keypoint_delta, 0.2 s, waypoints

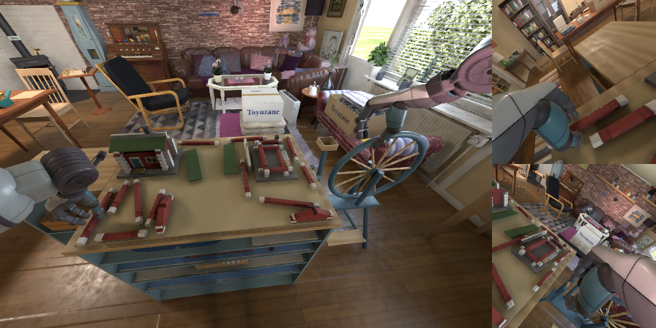R 369 280 427, 0 100 0, -28 0 96, 30, tips 21 33 153, 29 83 154, 5 83 154. L -524 511 305, 7 100 1, 99 -7 11, 31, tips 21 -32 154, 30 -83 155, 6 -84 155. Base. Head -6 42. Camera 1414, 0 67 74, 100 0 0

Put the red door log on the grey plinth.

R500500500t500499500i500499500m500500500 L500509500501499500501500500t500500500m500499500 B500500500
